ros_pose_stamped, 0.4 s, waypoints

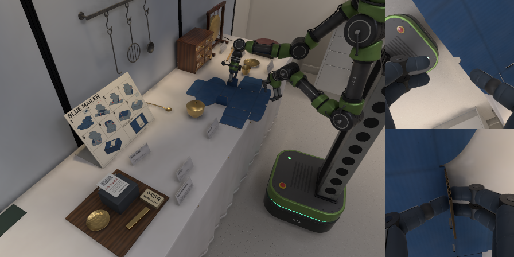R 651 -132 40, 5 -10 -99, 0 -99 10, 0, tips 0 -8 129, 12 8 130, -12 8 130. L 385 24 102, 9 -8 -99, 76 -64 12, 47, tips 0 33 129, 12 -31 131, -12 -32 131. Base. Camera 263 1371 1006, 30 -68 -67, -91 -41 1
right_pose: {position: {x: 0.6515, y: -0.1317, z: 0.0397}, orientation: {x: 0.998, y: 0.000, z: 0.025, w: 0.052}}
right_gripper: {position: 0.0000}
right_thumb: {thumb_x: 0.0000, thumb_y: -0.0075, thumb_z: 0.1288}
right_index: {index_x: 0.0115, index_y: 0.0077, index_z: 0.1301}
right_middle: {middle_x: -0.0115, middle_y: 0.0080, middle_z: 0.1301}
left_pose: {position: {x: 0.3847, y: 0.0242, z: 0.1025}, orientation: {x: 0.904, y: 0.423, z: 0.025, w: 0.056}}
left_gripper: {position: 0.0473}
left_thumb: {thumb_x: 0.0000, thumb_y: 0.0328, thumb_z: 0.1293}
left_index: {index_x: 0.0115, index_y: -0.0314, index_z: 0.1307}
left_middle: {middle_x: -0.0115, middle_y: -0.0318, middle_z: 0.1305}
base: {forward: 0.0000, left: 0.0000, turn_left: 0.000}

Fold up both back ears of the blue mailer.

right_pose: {position: {x: 0.6516, y: -0.1247, z: 0.0399}, orientation: {x: 0.998, y: 0.000, z: 0.025, w: 0.052}}
right_thumb: {thumb_x: 0.0000, thumb_y: -0.0045, thumb_z: 0.1268}
right_index: {index_x: 0.0115, index_y: 0.0045, index_z: 0.1291}
right_middle: {middle_x: -0.0115, middle_y: 0.0050, middle_z: 0.1291}
left_pose: {position: {x: 0.3848, y: 0.0244, z: 0.1025}, orientation: {x: 0.904, y: 0.423, z: 0.025, w: 0.056}}
left_gripper: {position: 0.0477}
left_thumb: {thumb_x: 0.0000, thumb_y: 0.0330, thumb_z: 0.1293}
left_index: {index_x: 0.0115, index_y: -0.0312, index_z: 0.1308}
left_middle: {middle_x: -0.0115, middle_y: -0.0319, middle_z: 0.1304}
base: {forward: 0.0000, left: 0.0001, turn_left: 0.000}
